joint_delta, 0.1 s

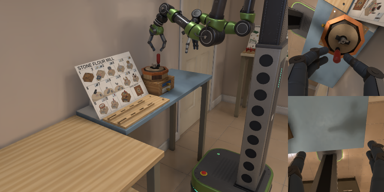R joints 2 -4 111 42 -104 100, 433 -162 1041, -1 0 -100, 0 -100 0, 126, tips 0 -75 145, 12 74 147, -12 74 147. L joints -12 3 114 -20 -85 -150, 507 163 1096, -5 -2 -100, 93 37 -5, 31, tips 0 24 145, 12 -24 147, -12 -24 147. Torso joints 834. Base. Camera -340 1395 1387, 57 -73 -38, -79 -61 -3

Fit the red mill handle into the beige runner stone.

Rt500500500i500500500m500499500 L554437567452478558501t500500500i500499500m500500500 B500500500
